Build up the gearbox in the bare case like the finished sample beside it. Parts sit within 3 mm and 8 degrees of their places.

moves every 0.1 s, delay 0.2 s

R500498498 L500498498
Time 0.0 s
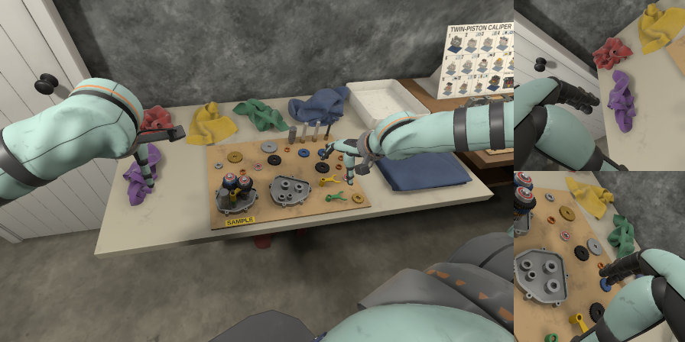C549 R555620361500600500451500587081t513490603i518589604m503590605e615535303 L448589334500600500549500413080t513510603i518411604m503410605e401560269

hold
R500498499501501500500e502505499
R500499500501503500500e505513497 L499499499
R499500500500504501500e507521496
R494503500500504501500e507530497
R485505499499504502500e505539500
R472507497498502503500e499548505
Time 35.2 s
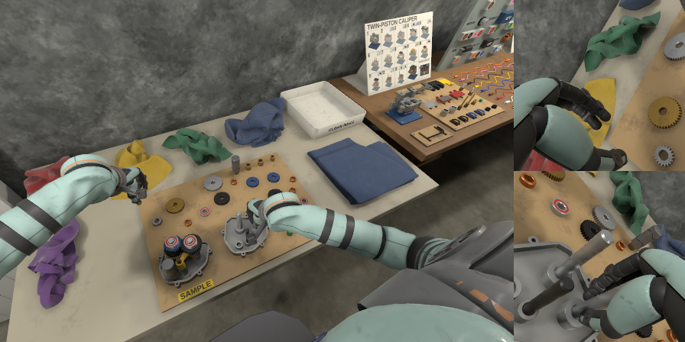C549 R503658343500600499453501588007t512529604i520548605m505548605e585613298 L428632348500600500510500400032t513483604i520438606m506438605e399584258

Ri500502500m500501500
Rt500499500i500502500m500502500
Rt500498500i500503500m500503500
Rt500497500i500503500m500504500
hold
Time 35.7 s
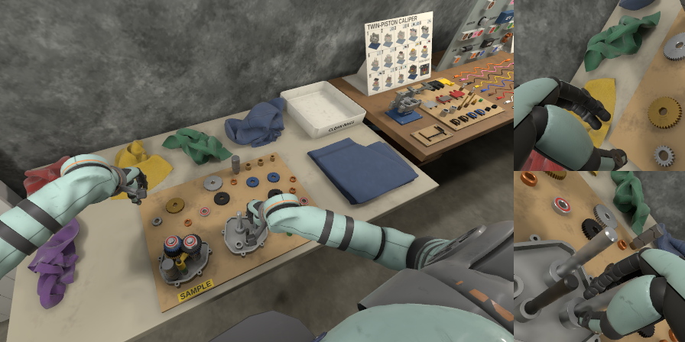C549 R503658343500600499453501588012t512527604i520551605m505550606e585613297 L428632348500600500510500400032t513483604i520438606m506438605e399584257

hold
R500492499i500501500m500502500 L500505499
R500484499i500502500 L500514499
R500472499 L501526499
R500463499t501498500i500503500m500502500 L501537500
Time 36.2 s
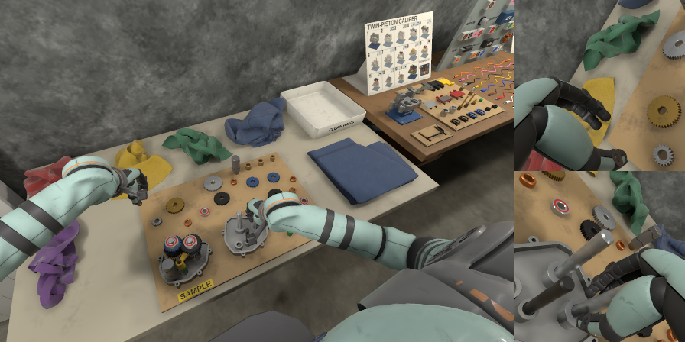C549 R503655343500600499453501588017t512524604i520554605m505554606e585612298 L428635348500600500510500400032t513483604i520438606m506438605e400586257

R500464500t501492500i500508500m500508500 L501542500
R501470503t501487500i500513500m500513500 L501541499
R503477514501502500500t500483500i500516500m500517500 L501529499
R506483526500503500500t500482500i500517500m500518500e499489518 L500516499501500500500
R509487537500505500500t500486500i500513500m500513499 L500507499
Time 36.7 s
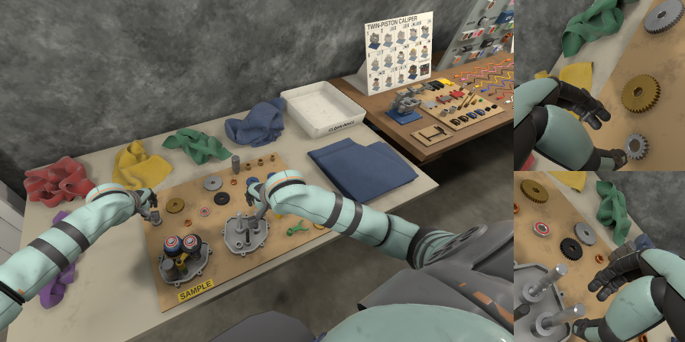C549 R504639346500600500454500589042t513513605i520567605m506567606e584610303 L429656349500600499510499400032t513483604i520438606m506438605e408594257

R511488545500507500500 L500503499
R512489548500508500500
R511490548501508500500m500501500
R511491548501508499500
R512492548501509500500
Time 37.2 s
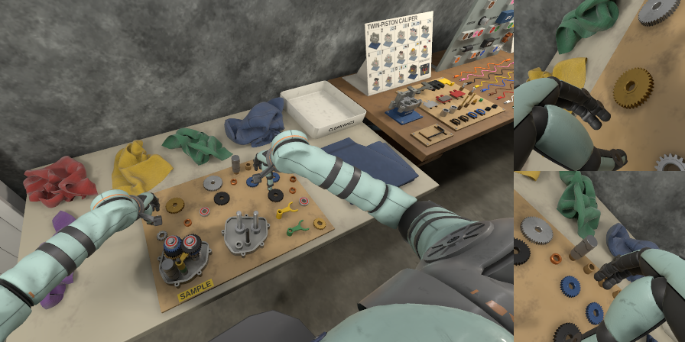C549 R510633371500600499465501594068t513499605i520580605m506580605e582603313 L429659349500600500510500400032t513483604i520438606m506438605e409595257

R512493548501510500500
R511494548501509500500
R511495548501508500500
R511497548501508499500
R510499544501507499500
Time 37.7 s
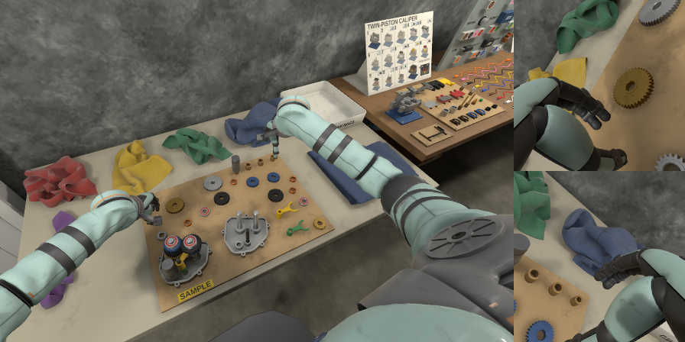C549 R516630399499600499481501598069t513499605i520580605m506580605e573596324 L429659349500600500510500400032t513483604i520438606m506438605e409595257

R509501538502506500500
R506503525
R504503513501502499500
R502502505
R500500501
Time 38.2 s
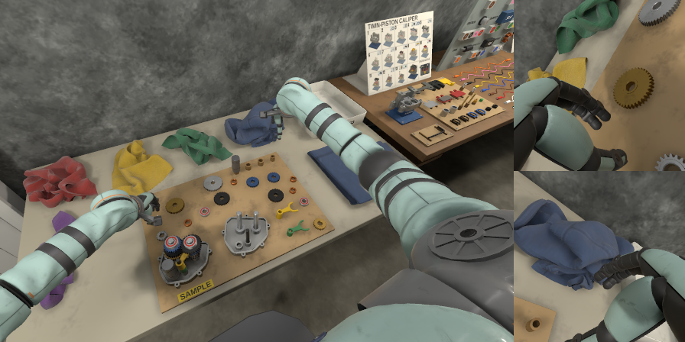C549 R521632417500600499491501600069t513499605i520580605m506580605e564590331 L429659348500600500510500400032t513483604i520438606m506438605e409595257

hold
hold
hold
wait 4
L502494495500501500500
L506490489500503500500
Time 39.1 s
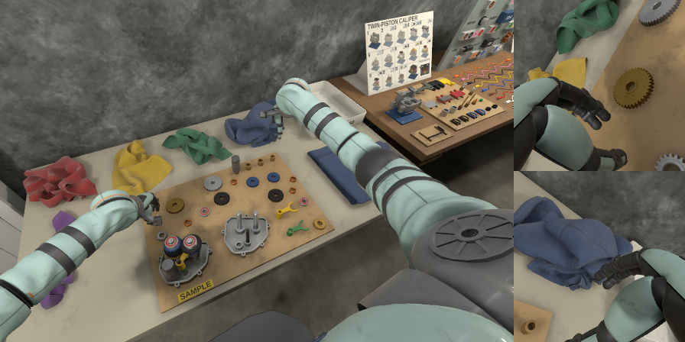C549 R521632418500600499491501600069t513499605i520580605m506580605e563589331 L429659349500600500510500400032t513483604i520438606m506438605e409595257

L512493479500507500500e486500488
R499497497 L515498472500510500500e485501484
L512503477500508499500
R500498498 L507506487500504499500
L504505494
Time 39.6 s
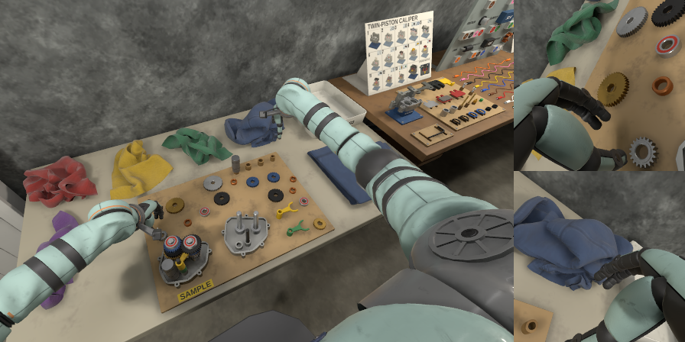C549 R521632417500600499491501600069t513499605i520580605m506580605e563590331 L435657339500600500498500400032t513483604i520438606m506438605e403596250

L501502497500501500500
hold
L500498499
hold
hold
L499502499
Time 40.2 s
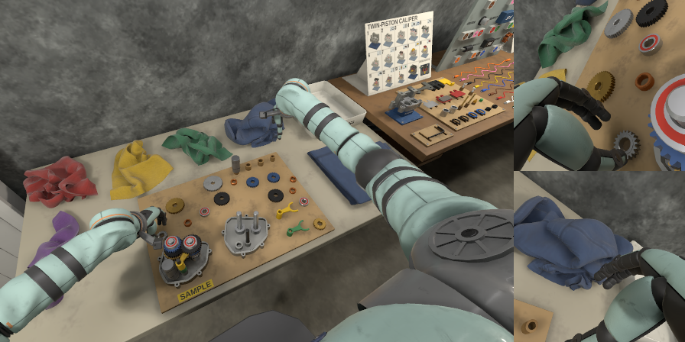C549 R521632417500600499491501600069t513499605i520580605m506580605e563590331 L436659337500600500496500400032t513483604i520438606m506438605e403597249

L499507499t500498500i500504500m500503500
L500512499t500495500i500506500m500505500
L500516499i500506500m500505500
L500514499t500496500i500506500m500505500
L500508498t500496500i500506500m500505500
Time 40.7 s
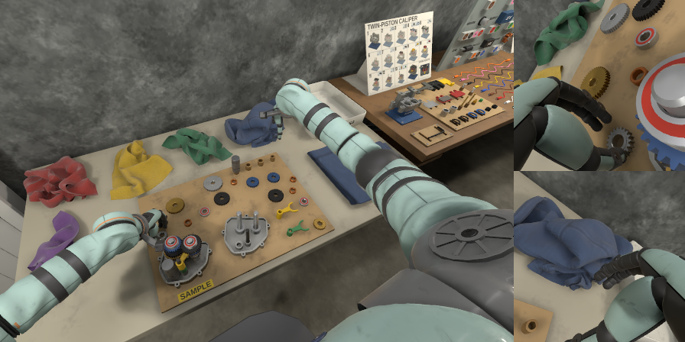C549 R521632417500600499491501600069t513499605i520580605m506580605e563590331 L435665338500600500496500400024t513480604i520443606m505442605e405599249

L499503498t500501500i500501499m500505500
Lt500496499i500503499m500501499
Lt501491498i499504499m500502499
Lt501486497i499506499m500503498
Li499506498m500504498
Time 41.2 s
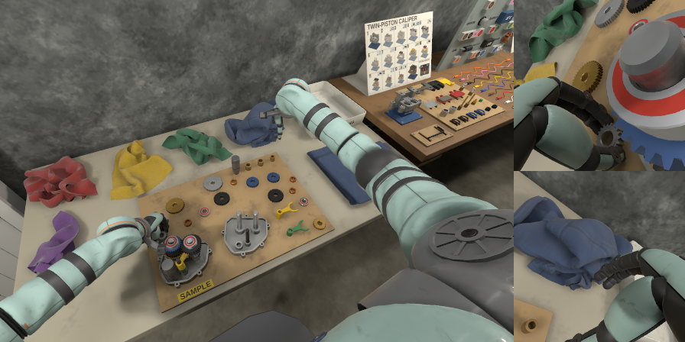C549 R521632417500600499491501600069t513499605i520580605m506580605e563590331 L435667338500600500496500400021t513480604i520446605m506445605e406600250

Lt501487497i499507498m500506498
hold
L500495498
L501489498
L509482500
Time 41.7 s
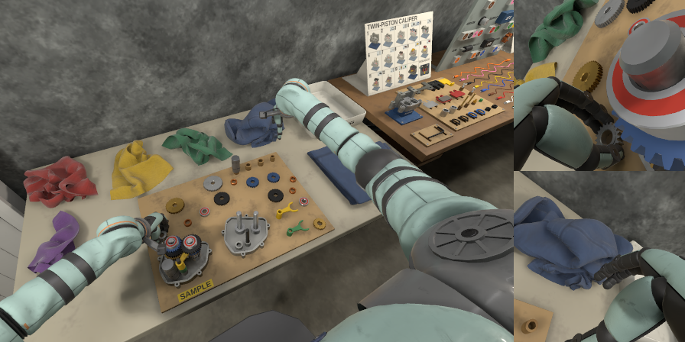C549 R521632417500600499491501600069t513499605i520580605m506580605e563590331 L435667338500600500496500400020t513478604i520446606m506445605e406600249

L520479501
L531476503500499500500
L539475504
L543475504e517498517
L544476504500499500500e520497519
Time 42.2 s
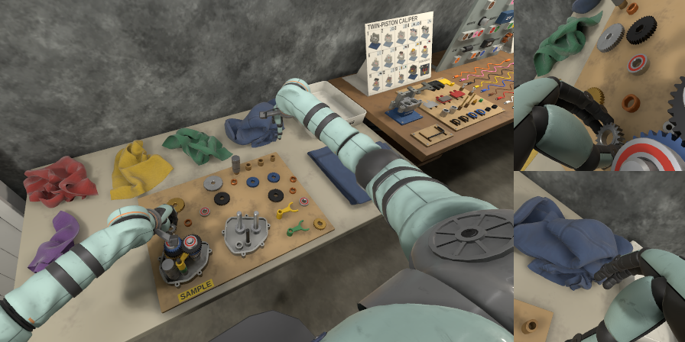C549 R521632417500600499491501600069t513499605i520580605m506580605e563590331 L448656339500600500497500400020t513478604i520447606m506445605e409599253

L544478503
L544478504500499500500
L544479504500499500500
L545480504500499500500
L545481503
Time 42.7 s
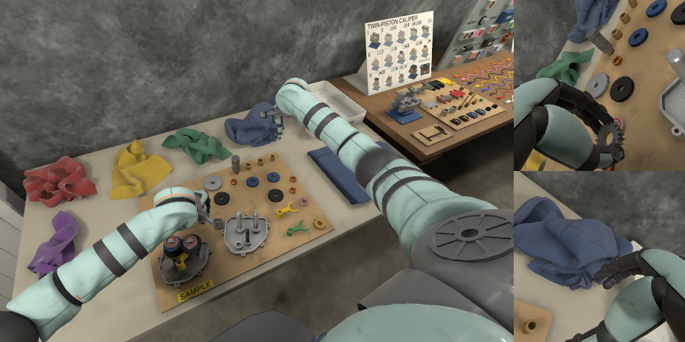C549 R521632417500600499491501600069t513499605i520580605m506580605e563590331 L473644342500600500499500400020t513478604i520447606m506445605e423598263

L545482503501499499500e531486519
L542485503e527477522
L536489503500499500500e524475521
L525495501e518482514
L513499500e511490507
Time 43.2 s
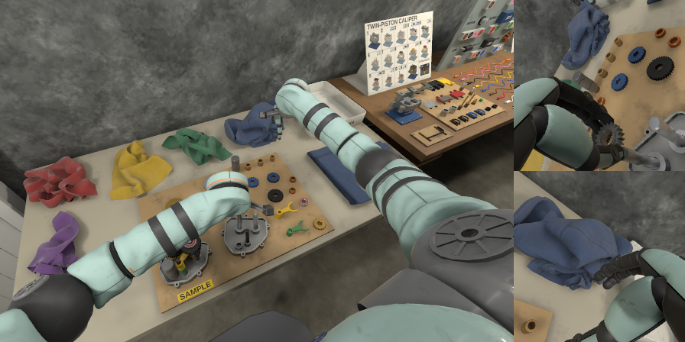C549 R520632417500600499491501600069t513499605i520580605m506580605e562590331 L497636345500600500501500400020t513478604i520447606m506445605e439589273

L505499500e505492504
L502499499e502493504
hold
hold
hold
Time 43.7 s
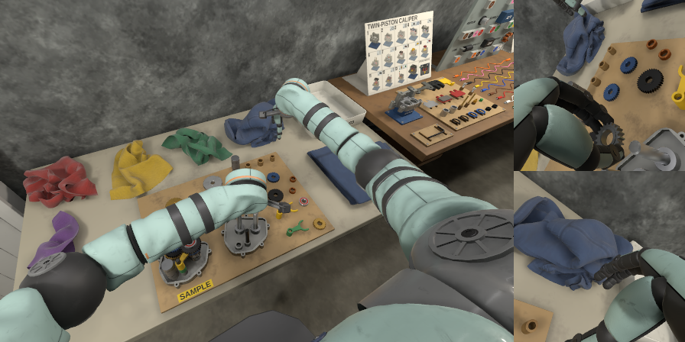C549 R520632417500600499491501600069t513499605i520580605m506580605e563590331 L501636345500600500501500400020t513478604i520447606m506445605e442585276

L503501494e501496502
L507504490e501494503
L505506491e502494503
L502507495t502487497e502496502
L500507498e503497502
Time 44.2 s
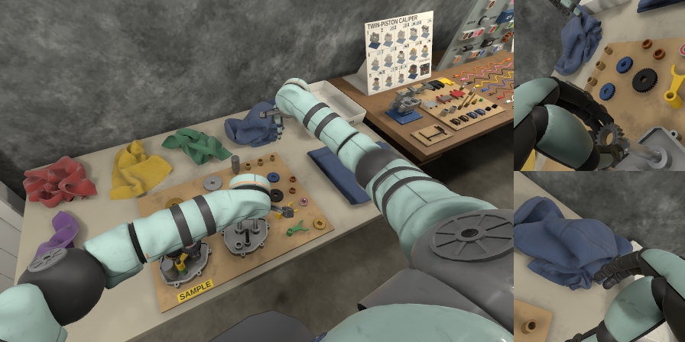C549 R520632417500600499491501600069t513499605i520580605m506580605e562590331 L503639343500600500501500400020t513478604i520447606m506445605e442584277

L500509498e503497502
L500513498e505497502
L499517499e507502499
L499521499e509507496
L500524498
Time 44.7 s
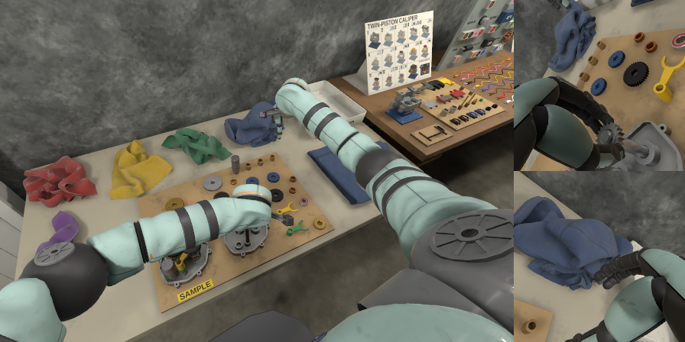C549 R520632417500600499491501600069t513499605i520580605m506580605e562589331 L503646343500600500501500400020t513478604i520446606m506445605e444583277

L500523498
L500521498
L500516498
L499510498t501490498i499505499m499504499
L499504498t500497500i500502500m500501500
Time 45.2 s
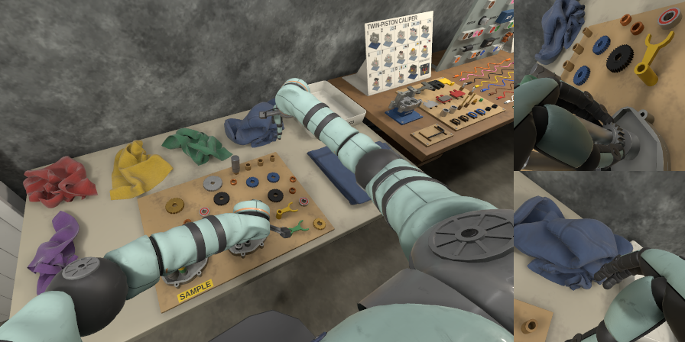C549 R520632417500600499491501600069t513499605i520580605m506580605e562590331 L503659343500600500501500400020t513478604i520446606m506445605e449588274

L500501499t500501500i500499500m500499500
Lt500501500
Lt500502500i500498500m500498500
Lt500502500i500497500m500497500
Lt500503500i500496500m500496500
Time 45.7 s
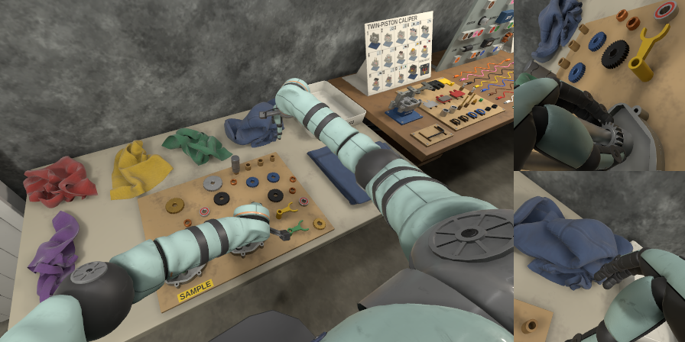C549 R520632417500600499491501600069t513499605i520580605m506580605e562590331 L503661343500600500501500400024t513481605i520445606m506443605e451589274

L499498498i500496500
Lt500500499i500497500
R499497498 L499497498t500499500
R495496496 L499492498
R489496493 L500483499
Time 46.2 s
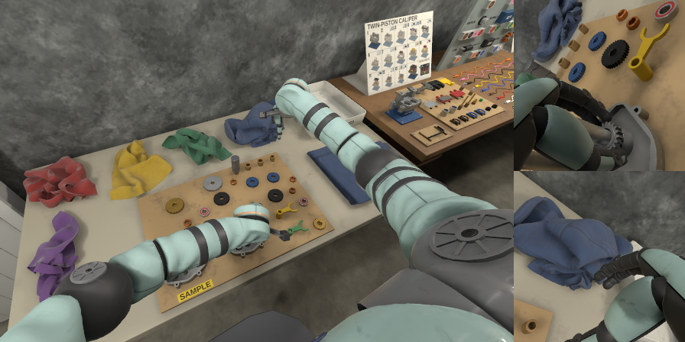C549 R520632417500600499491501600069t513499605i520580605m506580605e562590331 L503661343500600500501500400030t513482604i520440606m506440605e450589274

R479500487 L500470499e488487508
R469505481 L499459499e485481511
R462510477 L498459498e486475512
R459514476 L496465498e488474511
R459516475 L485475495500499500500e480483506
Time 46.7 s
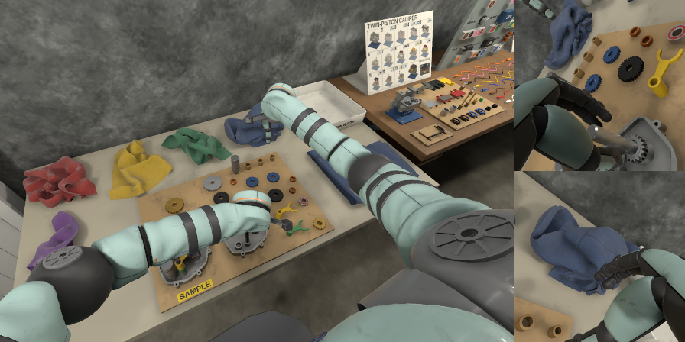C549 R507635410500600500491501600069t513499605i520580605m506580605e557594329 L503645343500600500501500400029t513482605i520440606m506440605e443581278

R459517476 L473483492e470491500
R459518476 L460488490500498500500e460494495
R459519476 L451490488500497500500e454493491
R460520476 L448491487499497500500e453499484
R462520477 L447491487499497500500
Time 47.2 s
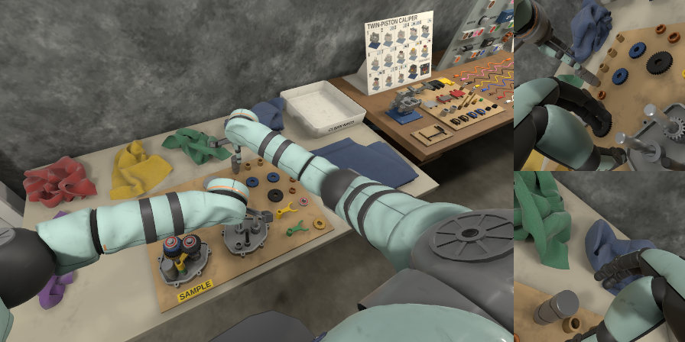C549 R484646397500600499491501600069t513499605i520580605m506580605e543599325 L486635339500600501504501400029t513482605i520440606m506440605e424574277

R466520479 L447493487500496500500
R471519482 L448494487500496501500
R481514488 L448494487499496501500
R491510493 L448494487499496500500e465489475
R497504496 L448495487500496500500e467488473
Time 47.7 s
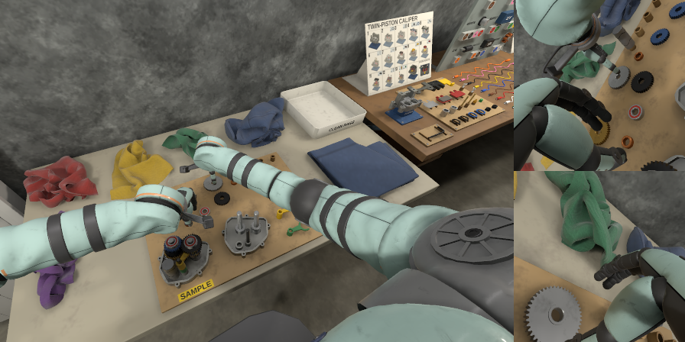C549 R468657387501600499491501600069t513499605i520580605m506580605e530600320 L457632332500600500511500401029t513482605i520440606m506440605e401572265

R499501498 L448496487500496500500e470489471
R500499499 L449496487500496500500
L448496488500496501500
L448497488499496501500
L449498488499497500500
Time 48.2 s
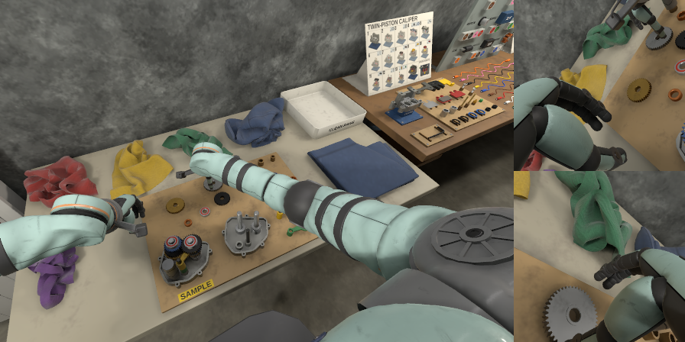C549 R466659387500600499491501600069t513499605i520580605m506580605e528600320 L428630325500600501518501402029t513482605i520440606m506440605e384566248

L452500488500497500500
L458502489e489491478
L471503493500499501500
L484503496
L494502498500499500500
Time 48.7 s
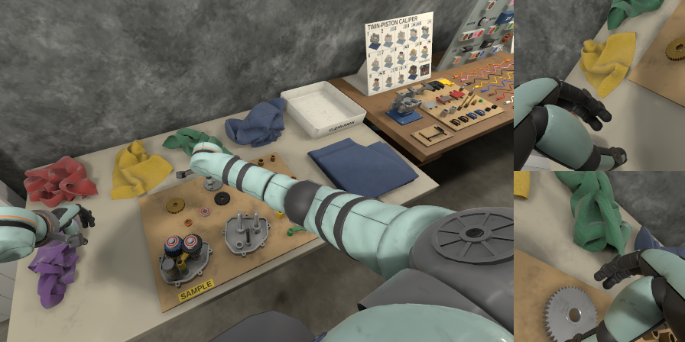C549 R467659387500600500491501600069t513499605i520580605m506580605e528600320 L404631320500600500523500403029t513482605i520440606m506440605e377561235

L498500499
hold
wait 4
R502499500 L503499500
hold
R502498500
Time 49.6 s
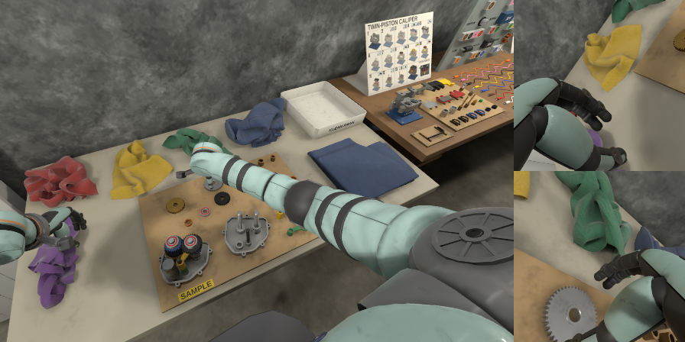C549 R467659387500600499491501600069t513499605i520580605m506580605e528600320 L402632319500600500523500403029t513482605i520440606m506440605e377562234

hold
hold
R501502498
R501507498t500503500i500497500m500497500
R501512499t500505500i500495500m500495500
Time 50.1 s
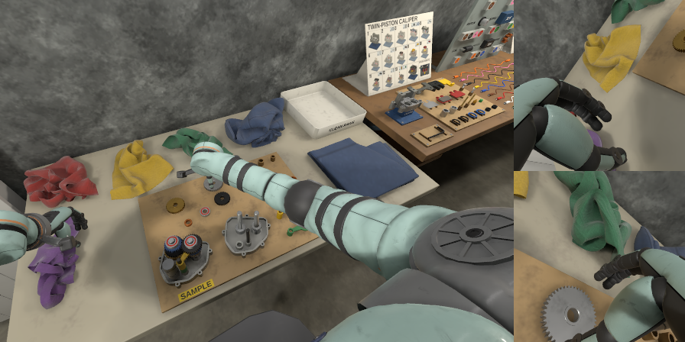C549 R467659387500600500491501600069t513499605i520580605m506580605e528600320 L402632319500600500523500403029t513482605i520440606m506440605e377562234

R501514500i500495500m500495500
R501512499t500504500i500495500m500495500
R501508498t500505500i500495500m500495500
R502503499t499500500i500499500m500499500
Rt500505500i499498500m500498500
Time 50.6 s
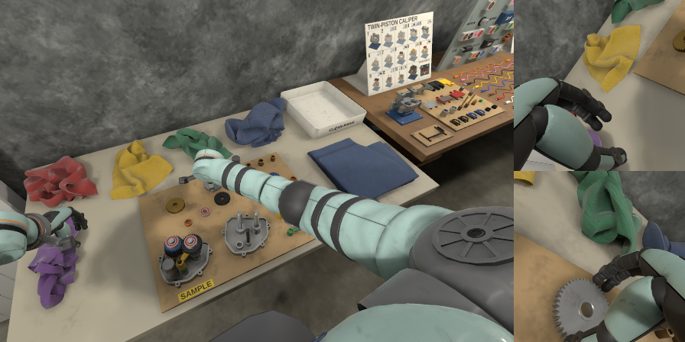C549 R467667387500600499491501600059t513503605i520574605m506575605e525600319 L402632319500600500523500403029t513482605i520440606m506440605e377562234

Rt500511500i499496500m500496500
Rt501515500i499494500m500494500 L501498500
hold
Ri499493500m500493499
R501498499
R502493499
R503486497
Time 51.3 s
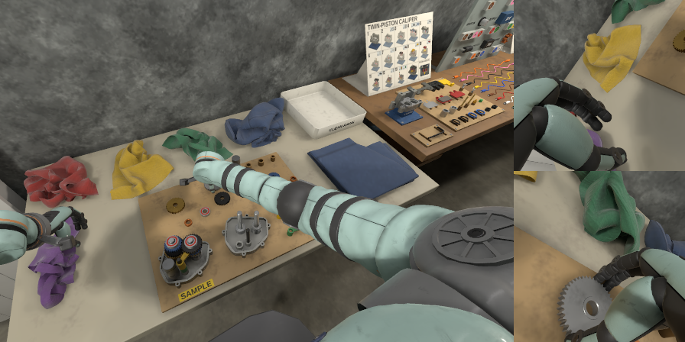C549 R467667387500600500491500600057t513505605i520573605m506574605e525600319 L402632320500600500523500403029t513482605i520440606m506440605e377562234

R508478490
R514472480e533516497
R522468472
R527467467
R528467465
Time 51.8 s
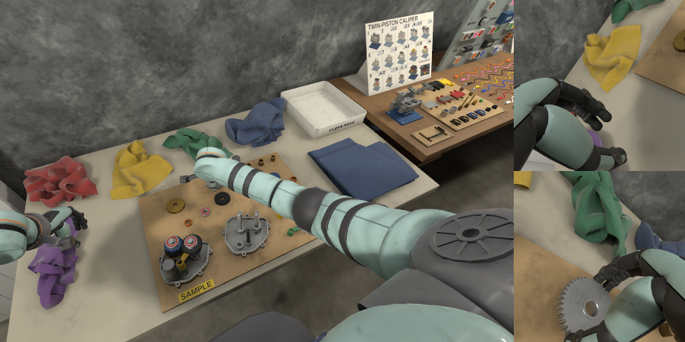C549 R471657381500600500491500600057t513504605i520573605m506574605e540607317 L402632319500600500523500403029t513482605i520440606m506440605e377562233

R529469464500501500500
R529471463
R529473462e519515476
R528477463499501499500e516513476
R525481467
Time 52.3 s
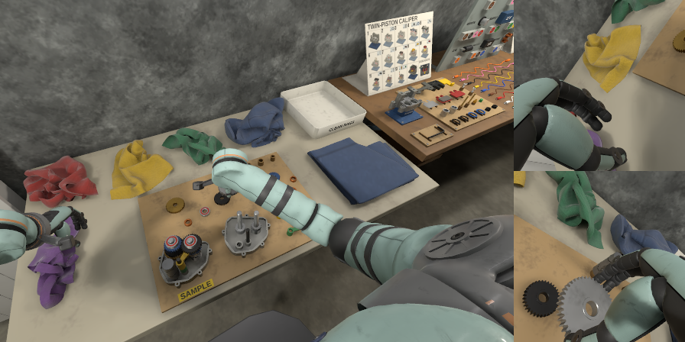C549 R487641362499600500491500600057t513504605i520573605m506574605e555618304 L402632320500600500523500403029t513482605i520440606m506440605e377562234

R518489476
R511497486
R505500493
R502499497
hold
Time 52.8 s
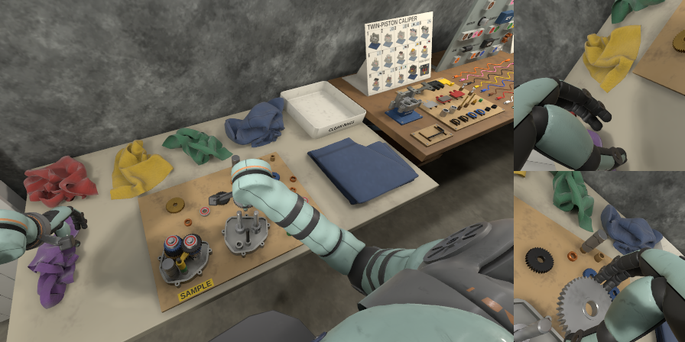C549 R497635349500600500492500600057t513504605i520573605m506574605e560622295 L402632320500600500523500403029t513482605i520440606m506440605e376562234

hold
hold
R496500493t499514499i500493500
R492503488
R490505487
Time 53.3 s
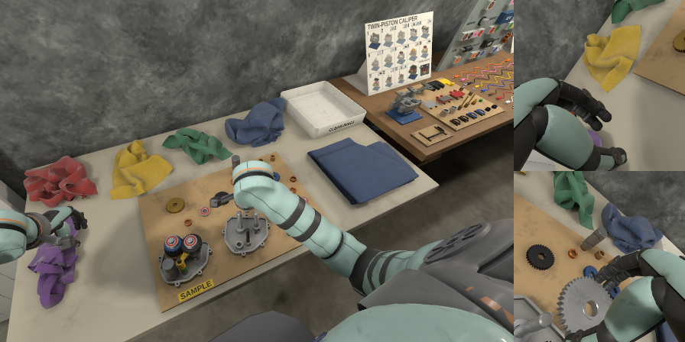C549 R496635347500600499492501600057t513504605i520573605m506574605e559622294 L402632320500600500523500403029t513482605i520440606m506440605e376562234

R491506489
R495507493
R498507496e504499502
R500507498
R501508499t501514500m499493500
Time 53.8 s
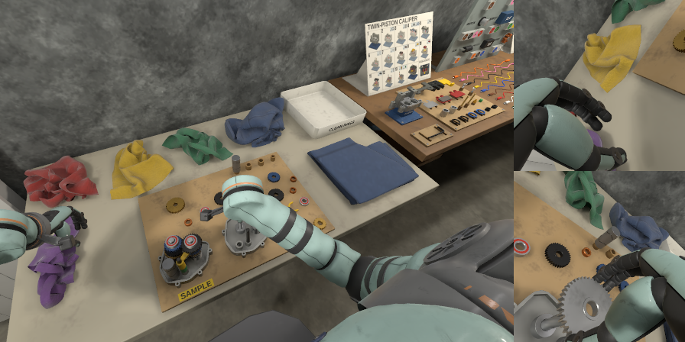C549 R492640343500600500492500600057t512504604i521573605m506574605e558623292 L402632320500600500523500403029t513482605i520440606m506440605e377562234

R501513499
R500517499
R500521499
R501524499
R501524499e508497504
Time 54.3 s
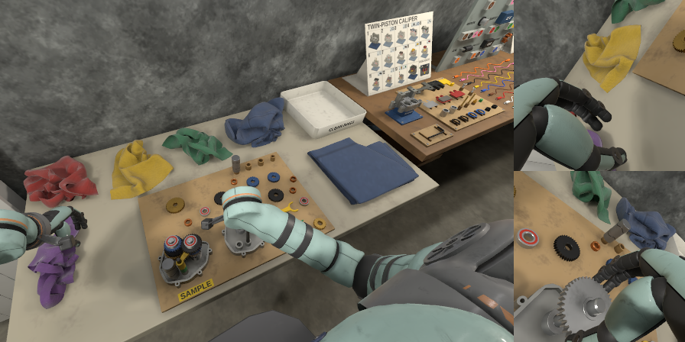C549 R492649343500600500492501600057t512505605i521573605m505574606e562622292 L402632320500600500523500403029t513482605i520440606m506440605e377562234

R501521499e506497505
R502515500
R501510499t501510500i499495500m500495499
R501505499t500503500i500498500m500498500
Rt500499500i500501500m500501500
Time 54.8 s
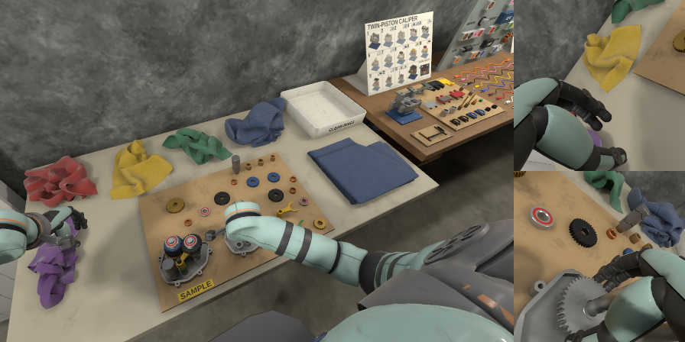C549 R492661343500600500492500600057t513504605i520573605m505574605e564622293 L402632320500600500523500403029t513482605i520440606m506440605e377562234

Rt500499500i500501500m500502500
Rt500498500i500502500m500502500
Rt500498500i500502500m500502500
Rt500498500i500503500m500502500
Ri500503500m500502500
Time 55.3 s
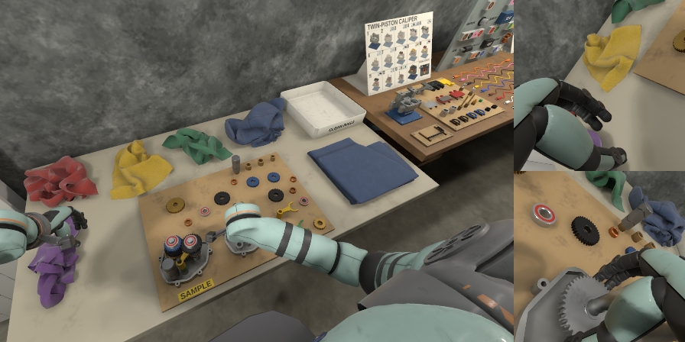C549 R492661343500600499492501600062t513501605i521576605m505577605e564622294 L402632320500600500523500403029t513482605i520440606m506440605e377562234

R501493499
R501485499
R500474500
R500464500t500502500i499497500m501497500e492501500
R501461499t500508500i499491500m501492500e489501500
R502463500t500511500i500487500m500488500e487502500
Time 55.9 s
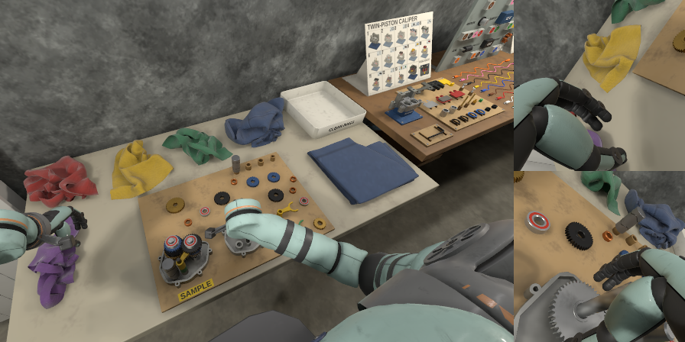C549 R492653343500600499492501600065t513500605i521578605m505578605e562622293 L402632320500600500523500403029t513482605i520440606m506440605e376562234

R506472506t500511500i500488500m500488500e492500503
R512483513t500511500m500489500e501497507
R521493523t500508500i500495500m500495500e514493512
R529499531t500503500i500496500m500496500e525489517
R532504535i500499500m500499500
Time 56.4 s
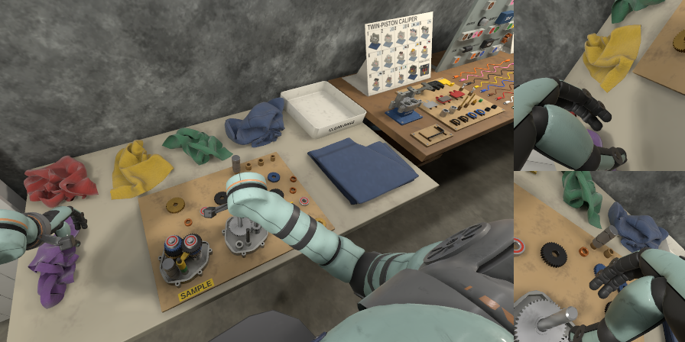C549 R496638347500600499492501600036t513514605i520563605m506563606e563621296 L402632320500600500523500403029t513482605i520440606m506440605e377562234

R533507537t500503499i500498500m500496499
R533509536t500502500i500499500m500499500
R533511535501499500500t500503500i500498500m500498500
R532513535t500501500i500499500m500501500
R532514534i500501500e518484512
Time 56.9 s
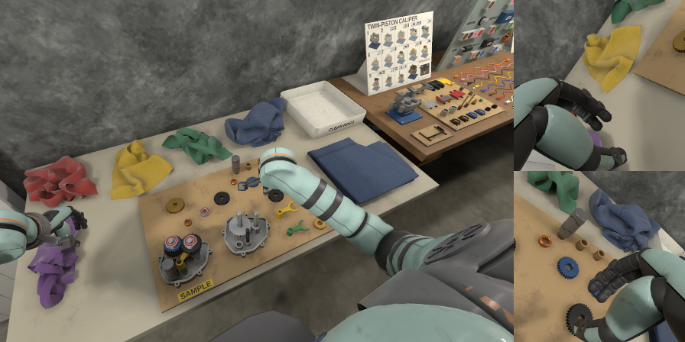C549 R513642367500600499492501600029t513518604i520560605m505559605e577613303 L402632320500600500523500403029t513482605i520440606m506440605e376562234

R531516534t500499500i500501500
R530518533t500499500
R527519529
R522519524
R514515514501499500500
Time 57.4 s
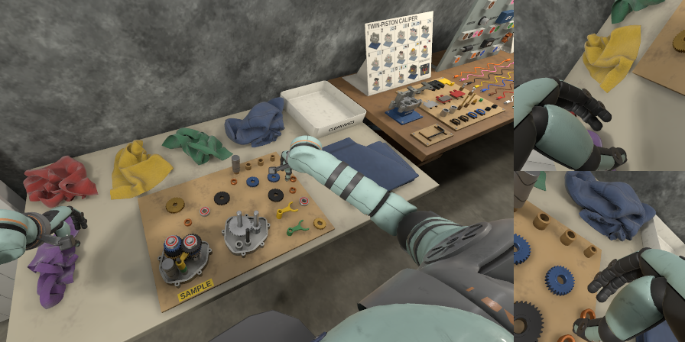C549 R530652387500600499491501600029t513519604i520560605m505560605e583606309 L402632320500600500523500403029t513482605i520440606m506440605e376562234

R506510505
R502505501500500500500
R500502500
hold
hold
